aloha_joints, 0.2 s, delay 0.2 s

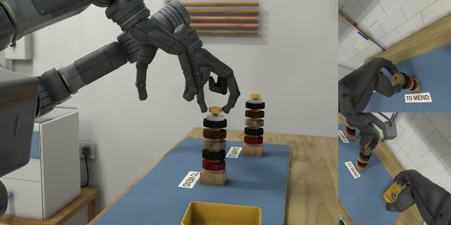R joints 135 35 -89 89 98 -80 35, 539 -102 1119, 0 0 -100, 92 40 0, 67, tips 15 5 124, 21 87 125, 4 88 125, -12 88 122, -27 90 109. L joints 131 26 -97 85 81 -90 74, 595 120 1061, 0 0 -100, -95 -30 0, 35, tips 15 -22 124, 24 -72 125, 7 -71 125, -10 -41 62, -22 -39 57. Torso joints 173. Camera 766 -897 1233, -26 95 -18, 96 27 1
[2.291, 0.457, -1.686, 1.481, 1.418, -1.565, 1.287, 0.36, 0.015, -0.022, 0.124, 0.024, -0.072, 0.125, 0.007, -0.071, 0.125, -0.010, -0.041, 0.062, -0.022, -0.039, 0.057, 2.354, 0.603, -1.555, 1.559, 1.706, -1.390, 0.609, 0.70, 0.015, 0.005, 0.124, 0.021, 0.087, 0.125, 0.004, 0.088, 0.125, -0.012, 0.088, 0.122, -0.027, 0.090, 0.109, 0.173]

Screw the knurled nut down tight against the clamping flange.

[2.341, 0.105, -1.926, 1.030, 1.625, -1.953, 1.959, 0.37, 0.015, -0.022, 0.124, 0.024, -0.072, 0.125, 0.007, -0.071, 0.125, -0.010, -0.041, 0.065, -0.021, -0.039, 0.059, 2.354, 0.603, -1.555, 1.560, 1.706, -1.389, 0.610, 0.70, 0.015, 0.005, 0.124, 0.021, 0.088, 0.125, 0.004, 0.088, 0.125, -0.012, 0.088, 0.122, -0.027, 0.090, 0.109, 0.173]
